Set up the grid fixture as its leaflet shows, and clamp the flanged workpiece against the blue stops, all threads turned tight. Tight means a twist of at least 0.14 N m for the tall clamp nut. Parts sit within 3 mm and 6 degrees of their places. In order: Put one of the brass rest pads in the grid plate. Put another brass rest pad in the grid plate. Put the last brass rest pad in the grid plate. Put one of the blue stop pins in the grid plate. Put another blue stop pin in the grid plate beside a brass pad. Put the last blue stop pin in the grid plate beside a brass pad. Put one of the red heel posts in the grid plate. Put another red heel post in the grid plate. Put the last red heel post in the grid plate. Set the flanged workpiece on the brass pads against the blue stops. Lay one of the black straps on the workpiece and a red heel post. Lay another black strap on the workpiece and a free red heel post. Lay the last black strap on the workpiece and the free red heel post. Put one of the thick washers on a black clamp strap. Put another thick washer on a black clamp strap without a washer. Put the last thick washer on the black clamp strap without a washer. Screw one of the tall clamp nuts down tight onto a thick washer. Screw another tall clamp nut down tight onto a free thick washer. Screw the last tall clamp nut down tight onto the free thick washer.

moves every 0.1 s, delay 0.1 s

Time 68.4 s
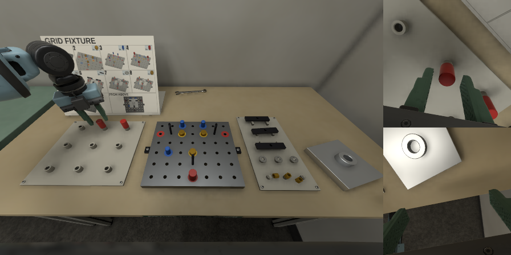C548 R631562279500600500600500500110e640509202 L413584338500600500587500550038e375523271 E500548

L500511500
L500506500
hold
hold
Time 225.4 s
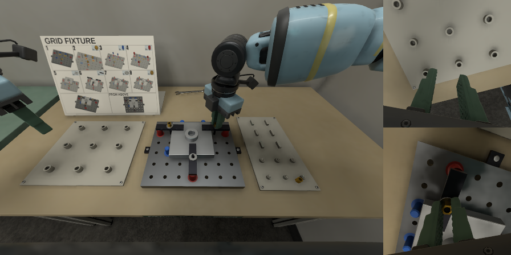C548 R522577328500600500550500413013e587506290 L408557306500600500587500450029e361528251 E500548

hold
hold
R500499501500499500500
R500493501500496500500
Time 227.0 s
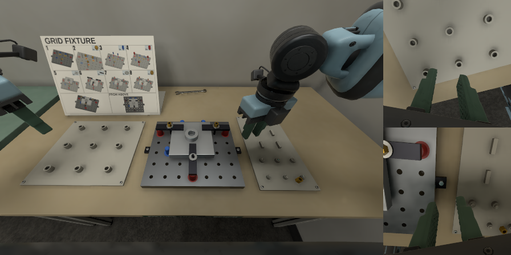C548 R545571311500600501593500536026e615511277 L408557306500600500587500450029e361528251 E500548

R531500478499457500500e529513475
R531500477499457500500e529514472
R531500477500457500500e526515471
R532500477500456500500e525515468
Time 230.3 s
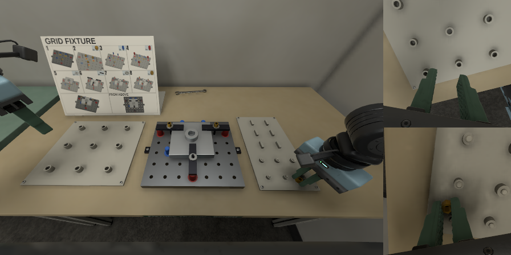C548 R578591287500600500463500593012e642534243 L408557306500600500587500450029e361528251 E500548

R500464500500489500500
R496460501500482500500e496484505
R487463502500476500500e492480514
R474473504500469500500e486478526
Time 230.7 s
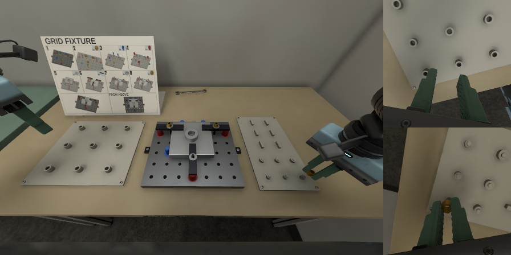C548 R578577287500600500448500586012e642529244 L408557306500600500587500450029e361528251 E500548

R459486506500462500500
R450496508499458500500
R446500508499457501500
R445501508500457501500e461486547
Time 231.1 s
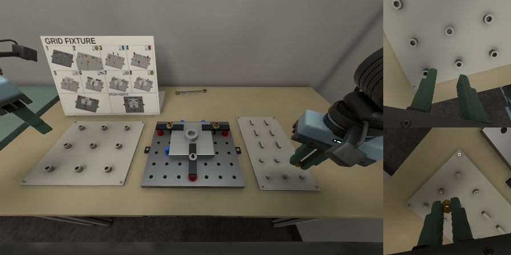C548 R559570290501600499408501539012e628519265 L408557306500600500587500450029e361528251 E500548

R446501508500457501500e458488543
R446500507500457501500e455492540
R446500507500458501500e452497537
R446500508500457501500e452499533
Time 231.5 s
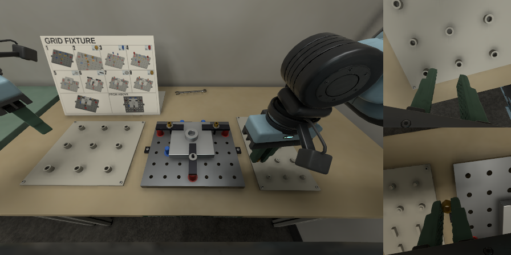C548 R539570292501600499401501484012e614515279 L408557306500600500587500450029e361528251 E500548

R446501508500456501500e449501529
R446501508500457502500e450503524
R447501508500457502500
R457504507501463501500
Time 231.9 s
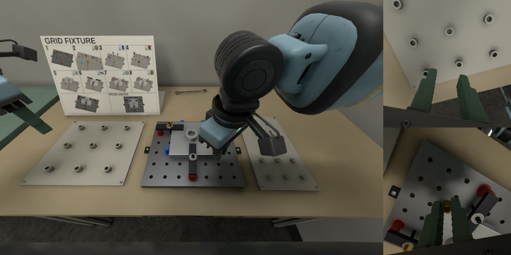C548 R512570296500600499437500423012e586516294 L408557306500600500587500450029e361528251 E500548

R472509505501471501500
R486509503500482501500
R495505501
hold
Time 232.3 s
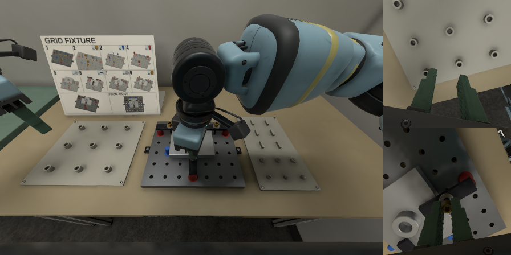C548 R502572298500600500468500405012e579520297 L409557306500600500587500450029e361528251 E500548

hold
hold
R501503501
R501506501
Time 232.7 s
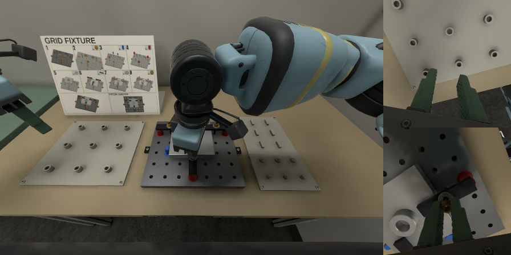C548 R501573298500600500469500405012e578520297 L408557306500600500587500450029e361528251 E500548

R500507501
R500507500e500500500
hold
R501502500
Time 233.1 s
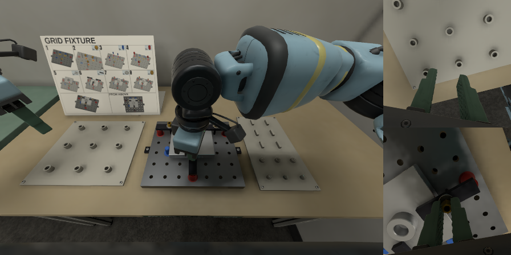C548 R501576298499600500469500405012e579521297 L409557306500600500587500450029e361528251 E500548

hold
hold
R501502500500522499500
R501502500500545499500e500492498
R501502500500554499500
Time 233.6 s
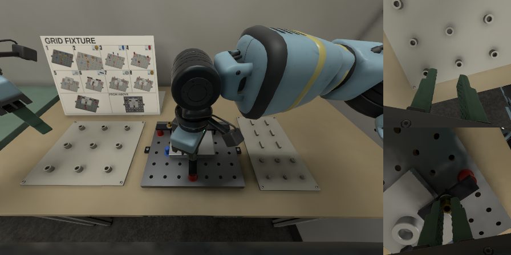C548 R501576298500600500450500414012e578520297 L408557306500600500587500450029e361528251 E500548

R501502500500555499500
R501502500500555499500e499491498
R501502500500555499500e499488497
R501502500500555499500
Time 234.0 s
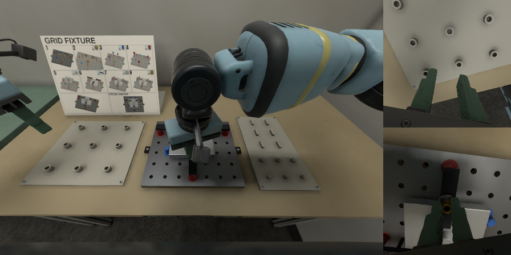C548 R501576298499600500403499477012e578517296 L409557306500600500587500450029e361528251 E500548

R501502500499554499500e498487496
R501502500499555499500
R501502500500555499500
R501502500500556499500e497488496
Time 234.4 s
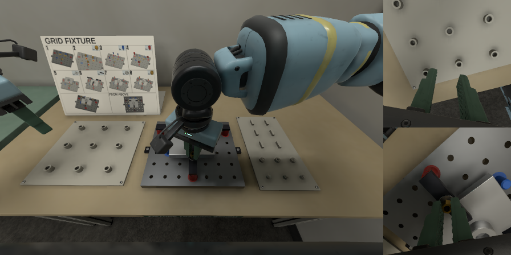C548 R501576298499600500416499555012e578511295 L408557306500600500587500450029e361528251 E500548

R501502500499555499500
R501502500499555498500e496486495
R501502500499555498500
R501502500500555499500e495486494
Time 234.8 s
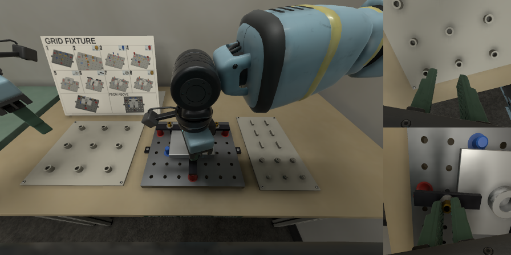C548 R501576298499600500482500598012e577506293 L408557306500600500587500450029e361528251 E500548

R501502500500555499500
R501502500500555499500e494484493
R501502500500555499500
R501502500500555499500e493484492
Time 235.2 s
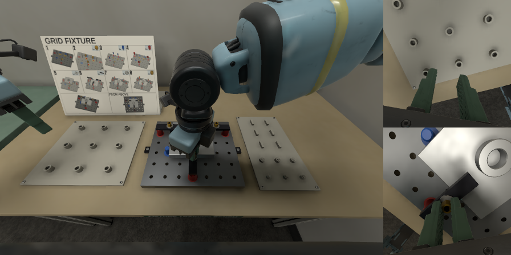C548 R501576298499600500559500581012e575500290 L409557306500600500587500450029e361528251 E500548

R502502500499554499500
R502502500499554499500e491483490
R502502500499555498500
R502502500500554498500e488482489
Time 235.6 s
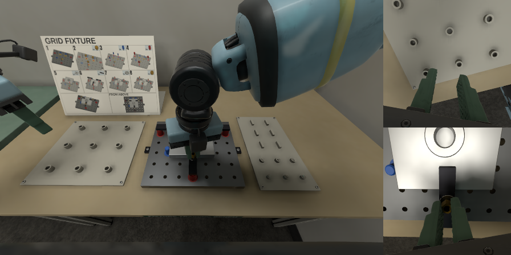C548 R501576298499600500599501513012e572493286 L408557306500600500587500450029e361528251 E500548

R502502500500553499500
R502502500500553499500e495493495
R502502500500553498500e499501501
R502502500500553499500
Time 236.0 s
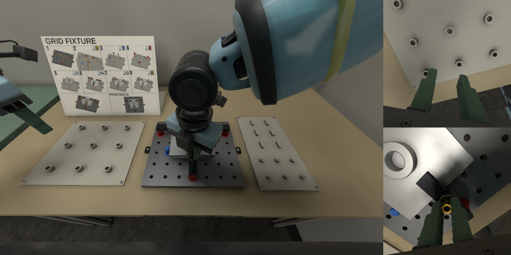C548 R501576298499600500579501439012e569487283 L409557306500600500587500450029e361528251 E500548

R502502500500553499500
R502502500500537499500
hold
R502502500500503499500
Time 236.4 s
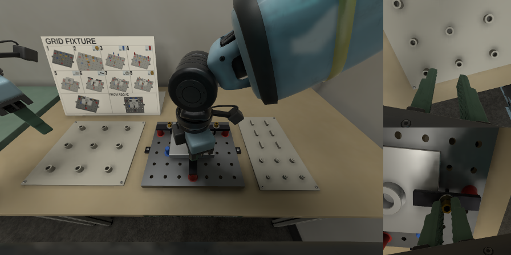C548 R501576298499600500530501405012e567485281 L409557306500600500587500450029e361528251 E500548

hold
R502502500499500499510
R502502500499500499508
R502502500500500499500
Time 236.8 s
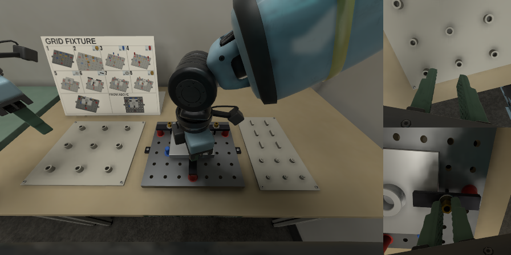C548 R501576298499600500529500404020e567485281 L409557306500600500587500450029e361528251 E500548

hold
R499500500500498500500
R499500499500481500500e511518513
R500500499500460500500e523539526
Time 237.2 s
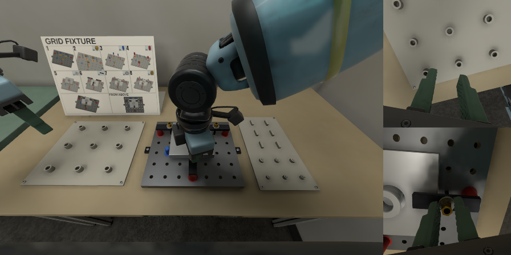C548 R501577298500600500533500406020e567485281 L408557306500600500587500450029e361528251 E500548

R501500501500449500500e522541525
R500500502500446501500
R499500500500446501500
R500500499500446500500e504514507
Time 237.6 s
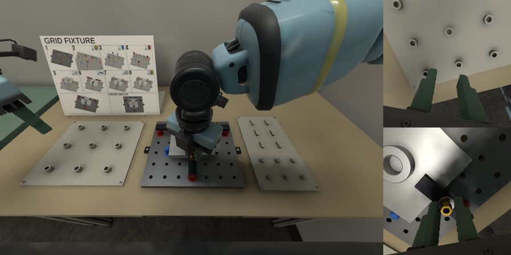C548 R501576298500600500593500462020e576501291 L408557306500600500587500450029e361528251 E500548

R500500500500446500500
R500500500500446500500e503514506
R500500500500446500500
R500500500499446500500e502510504
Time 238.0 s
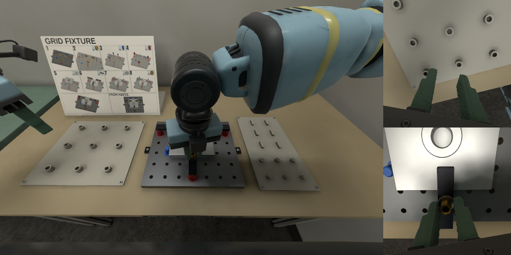C548 R501576298500600500595500531020e577506293 L408557306500600500587500450029e361528251 E500548

R500500500499446500500
R500500500500446501500
R500500500500446501500e503513504
R500500500500446500500
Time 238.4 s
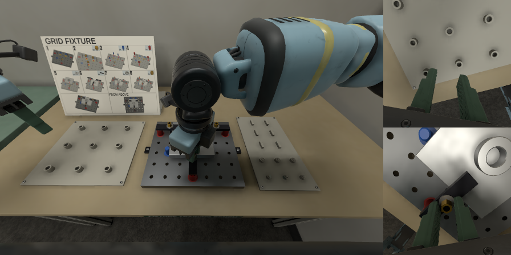C548 R501576298500600500543500590020e578511295 L408557306500600500587500450029e361528251 E500548

R499499500500446500500e500509503
R499500500500446501500
R500500500500446501500e501508502
R501500500500446500500
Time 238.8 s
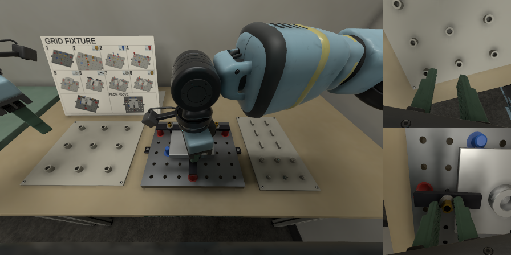C548 R501576298500600500465500594020e578516296 L408557306500600500587500450029e361528251 E500548

R500499500500446500500
R500500500500446500500e499511503
R500500500500446501500
R500500500500446501500e501506501
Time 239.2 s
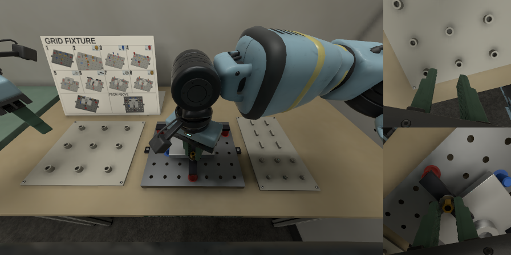C548 R501576298500600500408500540020e578521297 L409557306500600500587500450029e361528251 E500548

R500500500500446500500
R500500500500446500500e500500500
R500500500500446501500
R500500500500448501500e500505501
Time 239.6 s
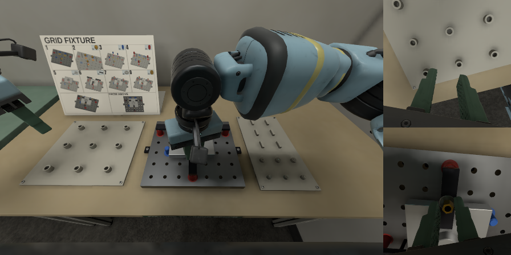C548 R501575298500600500408500462020e578522298 L408557306500600500587500450029e361528251 E500548

R500500500500464500500
R500500500500485500500
hold
hold
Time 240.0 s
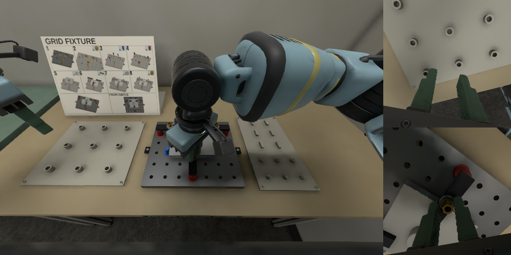C548 R501576298500600500432500427020e578524298 L408557306500600500587500450029e361528251 E500548

R500500500500500500480
hold
hold
hold
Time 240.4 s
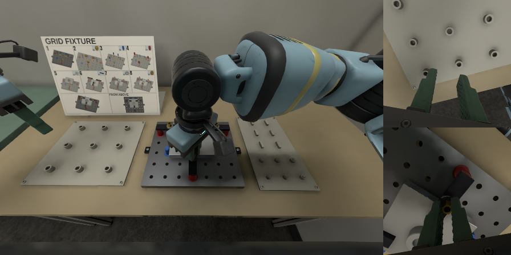C548 R501576298500600500432500426012e578525298 L408557306500600500587500450029e361528251 E500548

R500500501500502500500
R500500501500519500500
R500500501500540499500e500494499
R500500501500551499500
